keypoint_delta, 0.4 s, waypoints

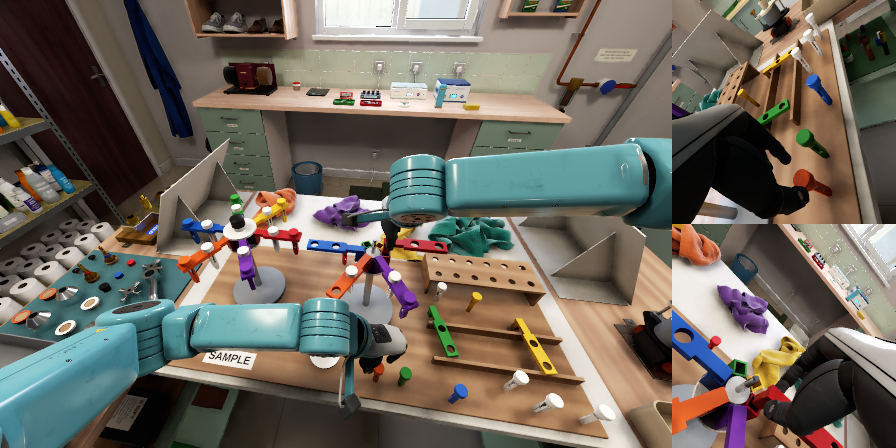R 111 357 362, 7 100 2, 14 -3 99, 2, tips 16 35 123, 16 60 124, 6 44 63. L 87 525 190, 0 100 -1, -92 -1 -38, 17, tips 15 -24 124, 15 -70 126, 6 -43 74. Base. Head 8 41. Camera 630, 0 65 76, 100 0 0

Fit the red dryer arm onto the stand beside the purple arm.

R500504498501500504499500496t502518493i503482493m500500500 L501500499500500502500499502t500500500i500500500m500500500 B500501500
